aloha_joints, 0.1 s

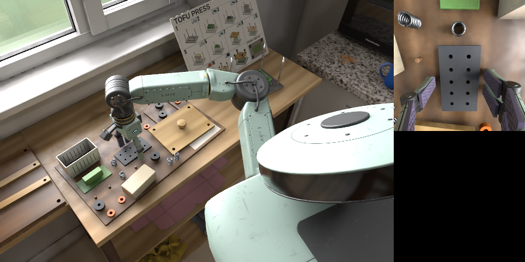R joints 27 110 -83 102 -69 93 -34, 659 218 28, 0 -1 -100, 93 36 0, 74. Torso joints 585. Base. Camera -9 295 864, 59 -27 -76, -41 -91 1
[0.471, 1.914, -1.452, 1.778, -1.211, 1.617, -0.600, 0.62, 0.585, 0.000, 0.000, 0.000]

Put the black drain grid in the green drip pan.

[0.471, 1.914, -1.451, 1.778, -1.211, 1.617, -0.601, 0.45, 0.585, 0.000, 0.000, 0.000]
